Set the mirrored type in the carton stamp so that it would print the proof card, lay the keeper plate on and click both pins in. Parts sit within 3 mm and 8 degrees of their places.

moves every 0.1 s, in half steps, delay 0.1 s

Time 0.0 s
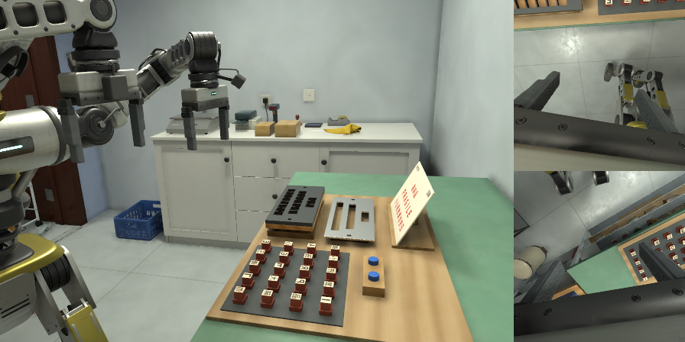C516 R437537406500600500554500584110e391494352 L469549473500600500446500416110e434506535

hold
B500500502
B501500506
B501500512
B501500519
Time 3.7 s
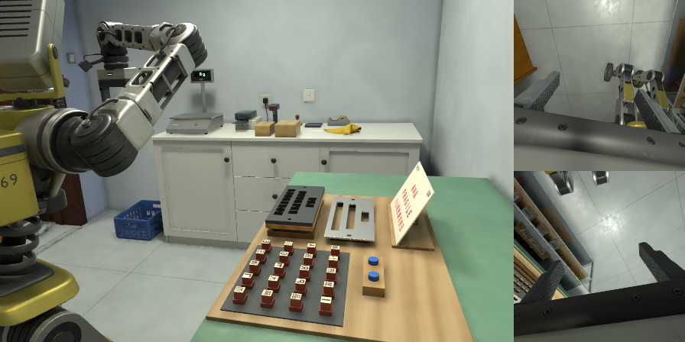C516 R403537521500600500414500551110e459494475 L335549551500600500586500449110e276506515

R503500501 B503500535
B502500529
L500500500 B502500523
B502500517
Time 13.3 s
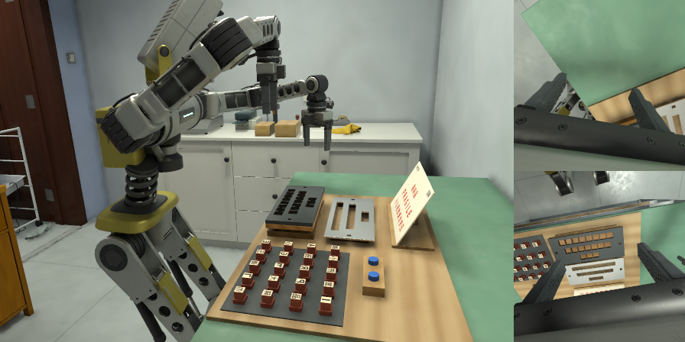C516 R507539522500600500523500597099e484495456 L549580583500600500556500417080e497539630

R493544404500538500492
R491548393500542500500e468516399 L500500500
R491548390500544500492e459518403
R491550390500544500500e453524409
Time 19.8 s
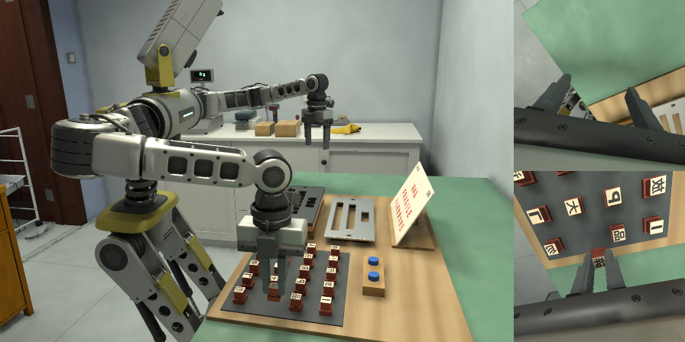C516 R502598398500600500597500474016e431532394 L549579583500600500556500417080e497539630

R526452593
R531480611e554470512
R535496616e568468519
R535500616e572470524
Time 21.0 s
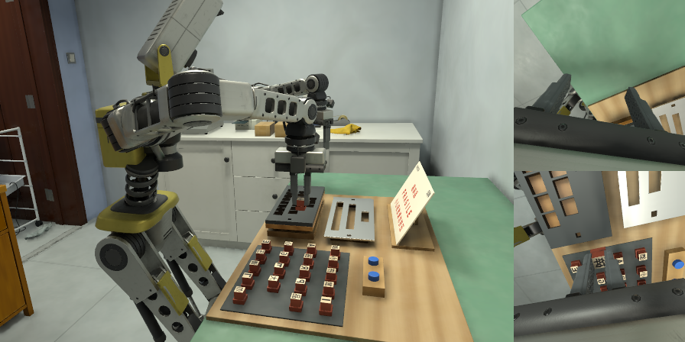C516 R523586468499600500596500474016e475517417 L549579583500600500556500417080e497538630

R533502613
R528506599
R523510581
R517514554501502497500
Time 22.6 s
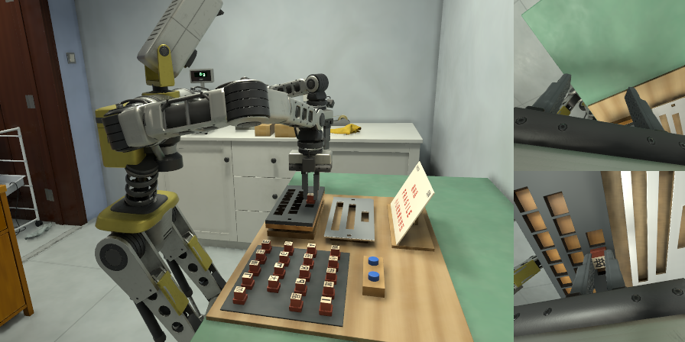C516 R532597501500600500596500473016e493523444 L549579583500600500556500417080e497538630

hold
hold
R500500500500500500510
hold
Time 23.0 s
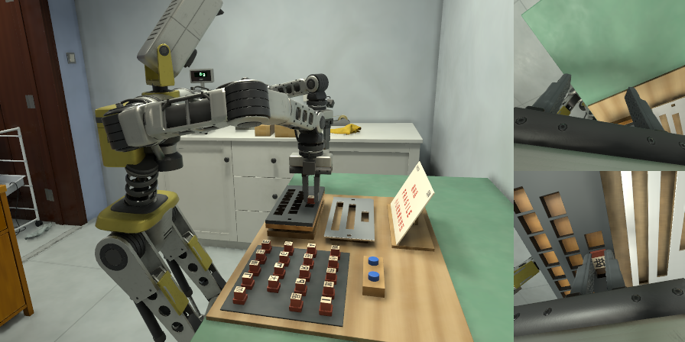C516 R533598501500600500596500473016e494524444 L549579583500600500556500417080e497538630

hold
hold
R502496499
R501476497
R498454489
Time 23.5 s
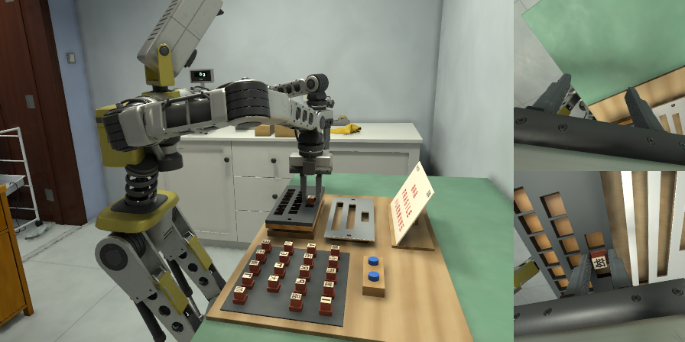C516 R533598501500600500596500473026e494523444 L549579583500600500556500417080e497538630

R490452456
R483462420
R477480395
R475496384500500500503
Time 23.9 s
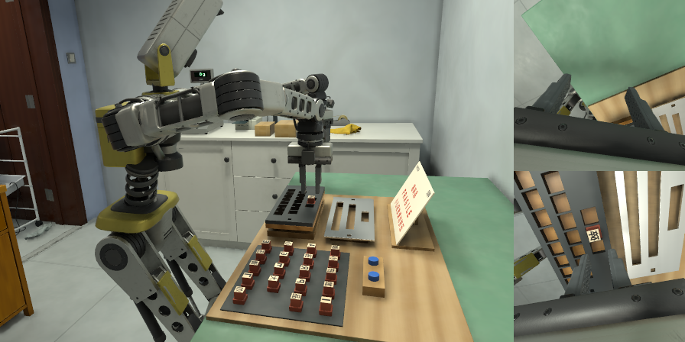C516 R531589492500600500596500473026e489519435 L549579583500600500556500417080e497538630

R475504380
R474506378e430502421
R474506378
R475504380
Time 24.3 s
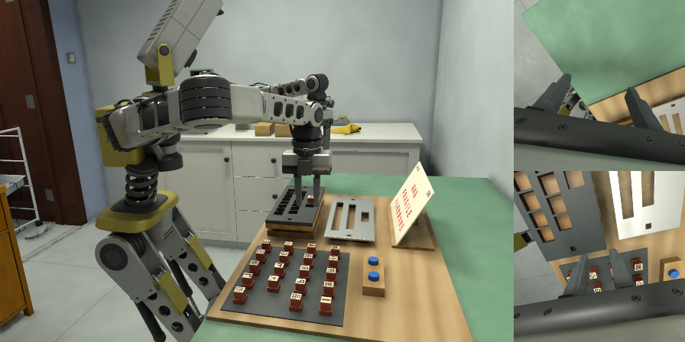C516 R525589465500600500596500473029e474519416 L549579583500600500556500417080e497538630

R474504378
R474504378500500500503
R475504380
R476504379e437514470
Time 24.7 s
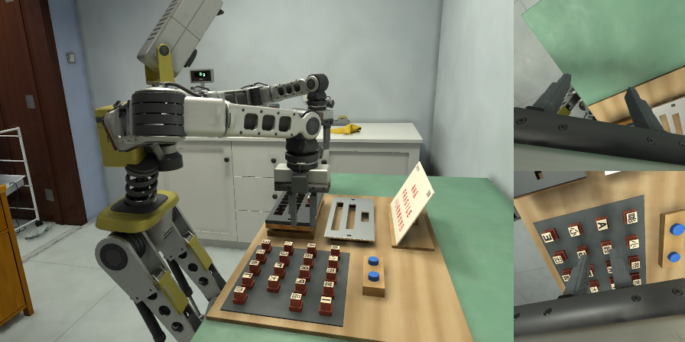C516 R520590438501600501596500473032e457523403 L549579583500600500556500417080e497538630

R476506379e441510477
R475510384
R479526404498500501500
R484542429
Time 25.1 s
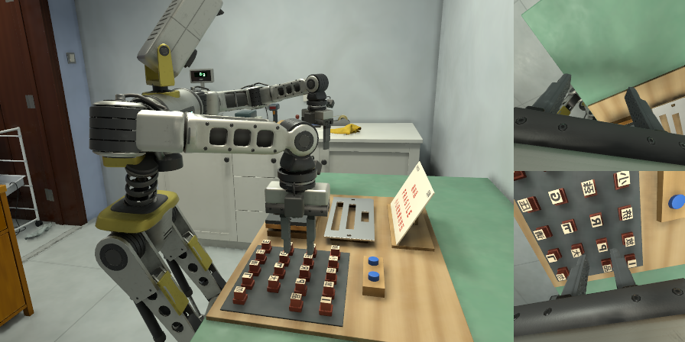C516 R514591412501600501596500473032e444526397 L549579583500600500556500417080e497538630

R493542457
R496532476
R499516491
hold
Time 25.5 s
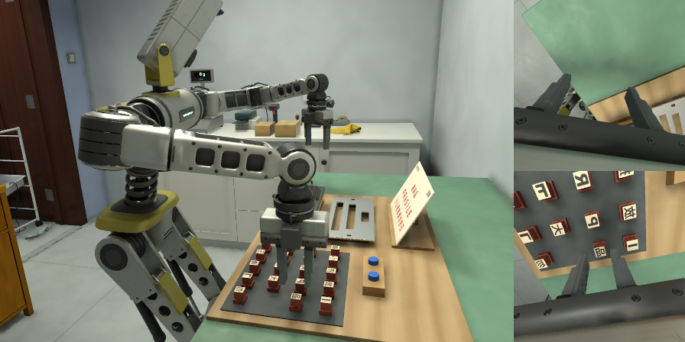C516 R512599401500600500596500473032e441530396 L549579583500600500556500417080e497538630

hold
hold
R500500500
R500504500
R500520500
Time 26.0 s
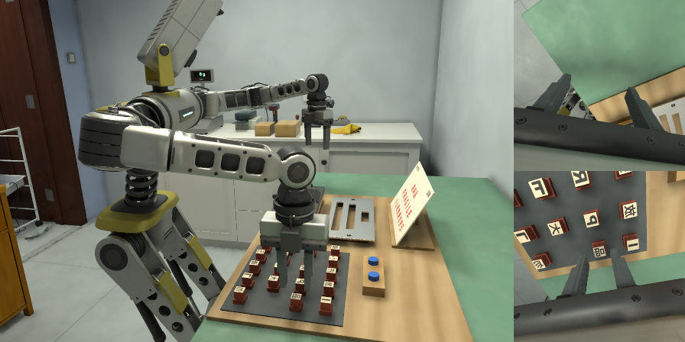C516 R512600400500600500596500473032e441530396 L549579583500600500556500417080e497538630

R499536498
R499536498
R500528500
R501516502
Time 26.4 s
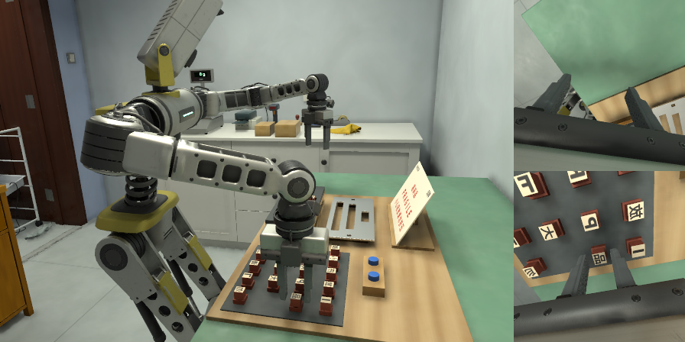C516 R512607400500600500596500473032e442532396 L549579583500600500556500417080e497538630

hold
hold
R500500500500500500478
hold
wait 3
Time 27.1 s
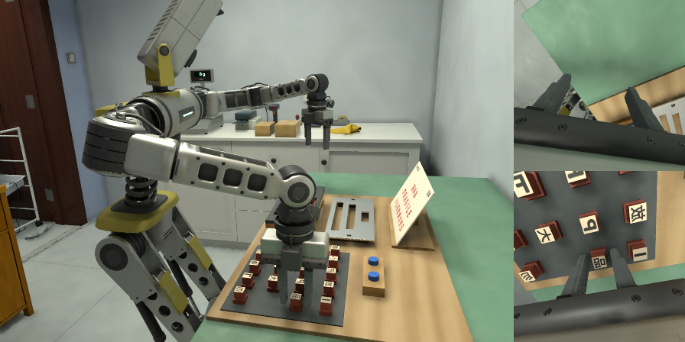C516 R512608400500600500596500473032e443532396 L549579583500600500556500417080e497538630

hold
hold
hold
hold
R500500500500500500490
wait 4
R500476500
R499448503
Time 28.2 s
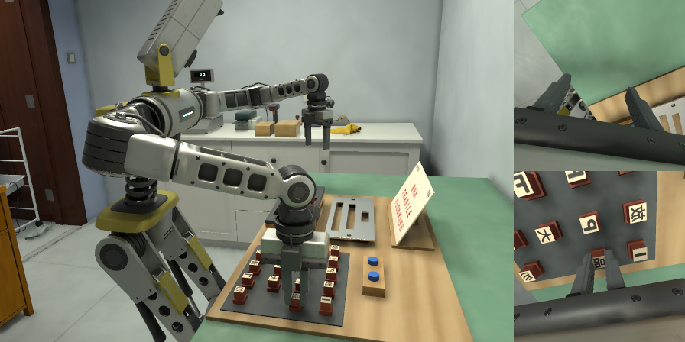C516 R512608400500600500596500473016e443532396 L549579583500600500556500417080e497538630

R501418512e490476499
R506402527e497470502
R514422563e514472507
R521454596e535476513
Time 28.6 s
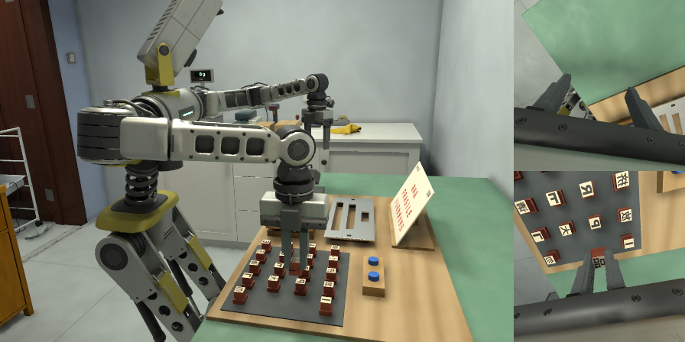C516 R513589405501600500596499473016e441528396 L549579583500600500556500417080e497538630

R525480613e548476518
R525496620e557478524
R526502622e563480530
R526502622
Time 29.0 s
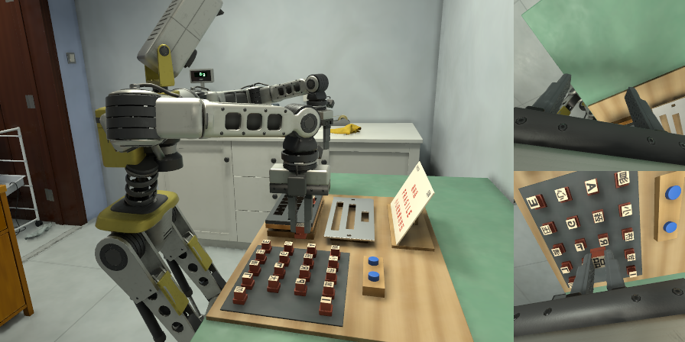C516 R518586430500600499596500473016e451522400 L549579583500600500556500417080e497538630

R525502620
R525502620
R527500619
R527500619e573484569
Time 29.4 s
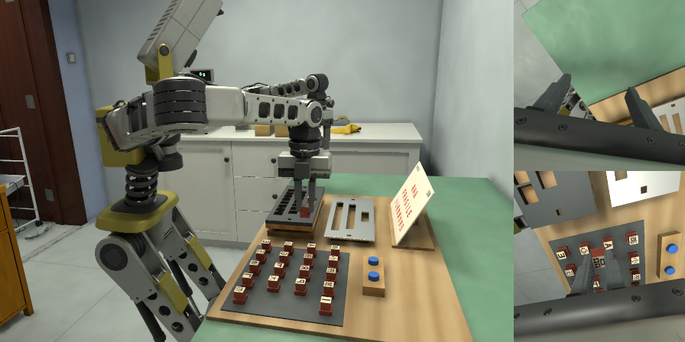C516 R524586457500600499596500473016e467519410 L549579583500600500556500417080e497538630

R525500620
R525500620
R525502620
R525502616
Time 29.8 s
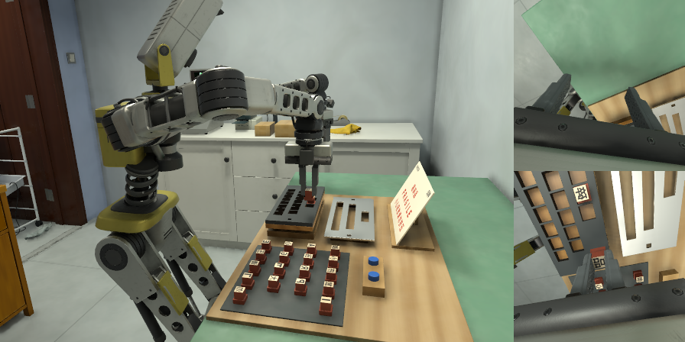C516 R529586484499600499596500473016e483517427 L549579583500600500556500417080e497538630

R522504601
R517508583
R513514556
R508518533e510502532
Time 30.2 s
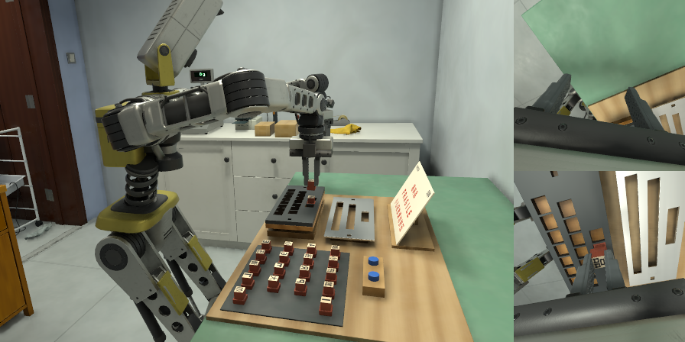C516 R533587505500600500596500473016e493519445 L549579583500600500556500417080e497538630

R503512512e504502514
Re501500502
hold
R500500500
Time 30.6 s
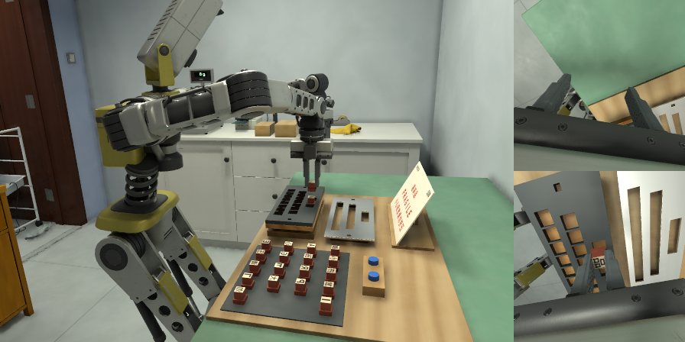C516 R534590507500600500596500473016e494520449 L549579583500600500556500417080e497538630

R500502500
R500514500
R500528500
R500532500
R502530499
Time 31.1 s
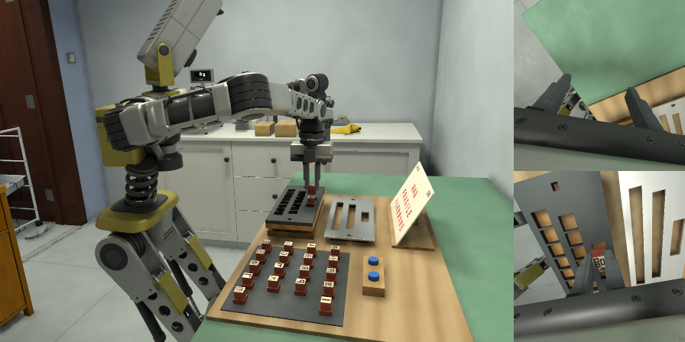C516 R534593507500600500596500473016e495521449 L549579583500600500556500417080e497538630

R502526499
R502518499
R500510500
hold
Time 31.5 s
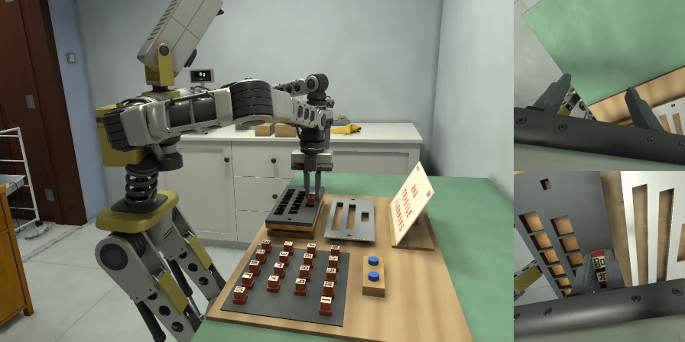C516 R534598507500600500596500473016e495524450 L549579583500600500556500417080e497538630

hold
R500502500500500500510
hold
hold
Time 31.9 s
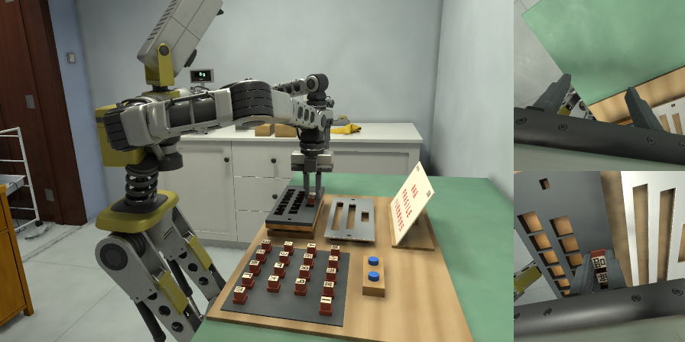C516 R534599507500600500596500473026e495524450 L549579583500600500556500417080e497538630

hold
R500496500
R499476498
R497456492500496500500
R487452463500478500500
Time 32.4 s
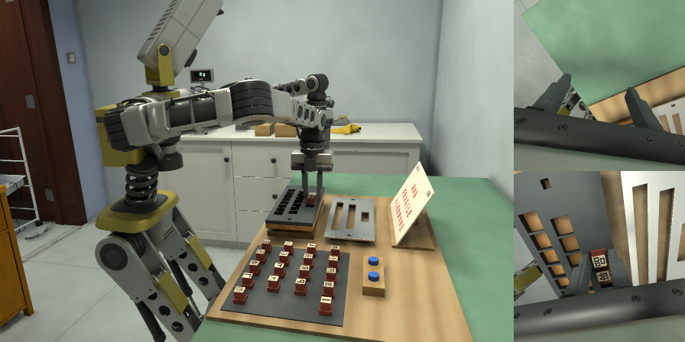C516 R534597507500600500596500473026e495523449 L549579583500600500556500417080e497538630

R475458430500458500503
R468478406500444500500
R462496393500436500500
R459504388500434500500
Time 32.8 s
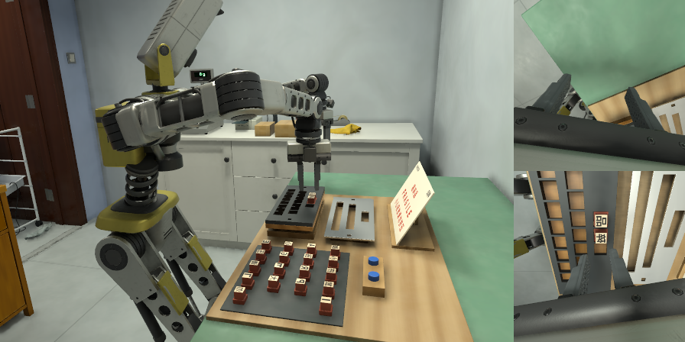C516 R530588494500600500600500501029e489519435 L549579583500600500556500417080e497538630

R459506388500434500500e434506412
R459506388498432501500e427506419
R459506388498432501503e420512424
R459506388498432501500e414516430
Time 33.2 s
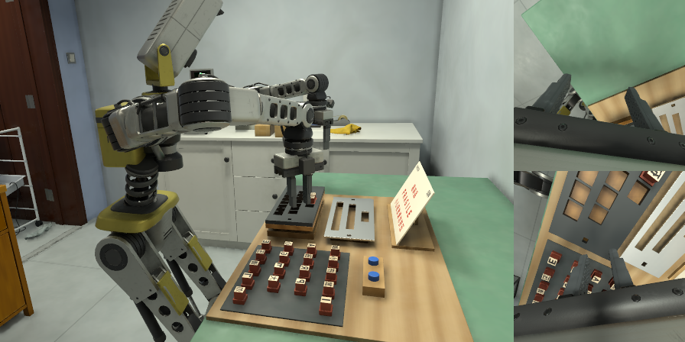C516 R521589469501600500587499550029e474521415 L549579583500600500556500417080e497538630

R459506388498432501500
R460508390498434501500
R461512396499438503500
R466528414499454503500
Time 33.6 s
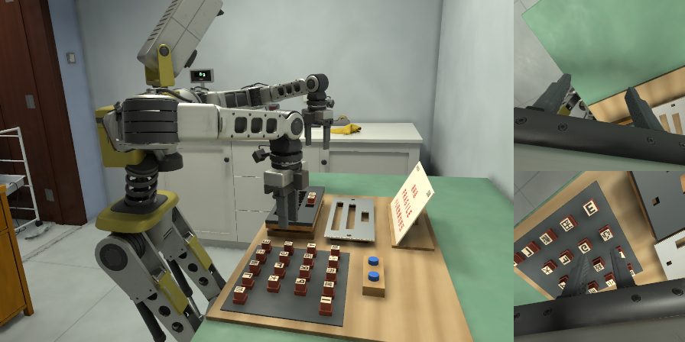C516 R512591444501600500551499586032e454525401 L549579583500600500556500417080e497538630

R477540436500472500500
R486538461499486498500
R493530478498494501500
R497516492
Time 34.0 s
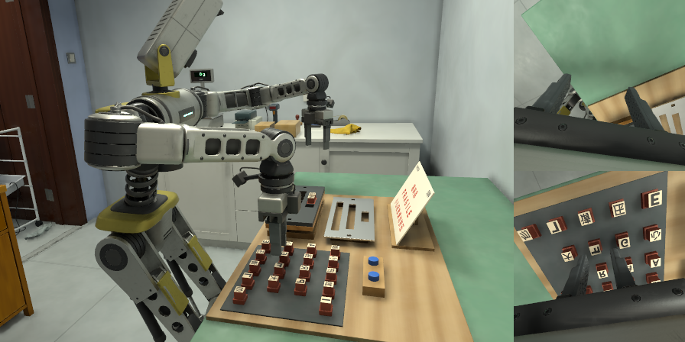C516 R506598429500600501529499596032e443530396 L549579583500600500556500417080e497538630

hold
hold
hold
hold
R502518499
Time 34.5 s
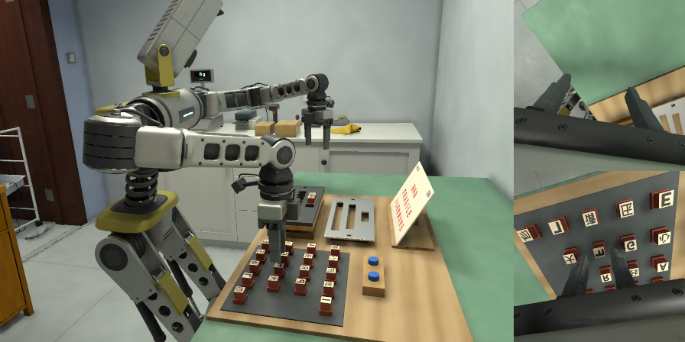C516 R506600428500600500528500596032e443531396 L549579583500600500556500417080e497538630

R503536498500498500500e508502502
R503540498
R502530499
R498518501
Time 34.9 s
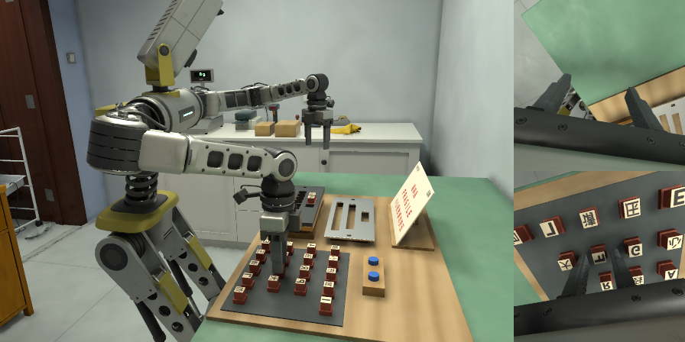C516 R506607428499600500527500596032e444532396 L549579583500600500556500417080e497538630

hold
R500500500
R500498500500500500478
hold
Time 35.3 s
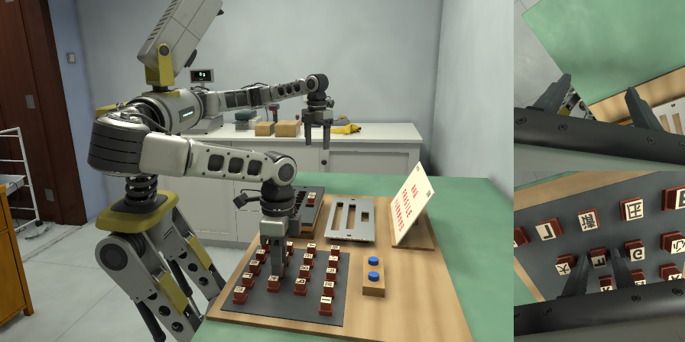C516 R506608428500600500527500596032e445532396 L549579583500600500556500417080e497538630

R500500500
hold
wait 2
R500478500500500500490
R500454500
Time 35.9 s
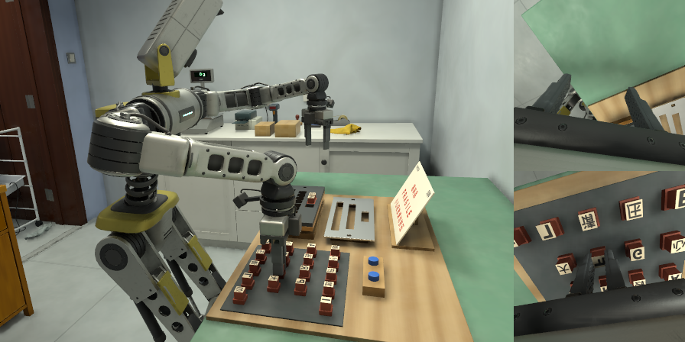C516 R506608428500600500527500596016e445532396 L549579583500600500556500417080e497538630

R502428506500504500500
R503410519500514500500
R512420550500542500500
R517444580500568500500e549466520
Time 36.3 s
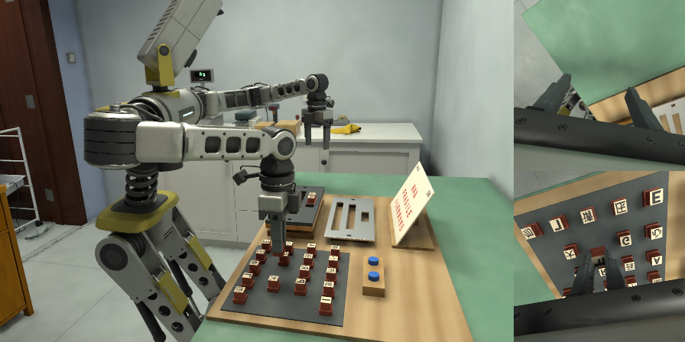C516 R506593430500600500532500595016e443529396 L549579583500600500556500417080e497538630

R522472598500582500500e569464531
R524492604500588500500e577468540
R524502607502590499500
R524504607502590499500
